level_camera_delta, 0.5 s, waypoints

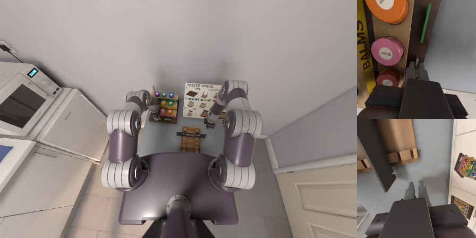R 232 849 415, 0 100 1, 10 -1 99, 13. L -183 872 512, 0 100 0, -9 0 -100, 13. Base. Head 0 60. Camera 920, 0 87 50, 100 0 0

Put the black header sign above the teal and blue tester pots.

R500500500500500500500 L526461462499494500509 B500500500
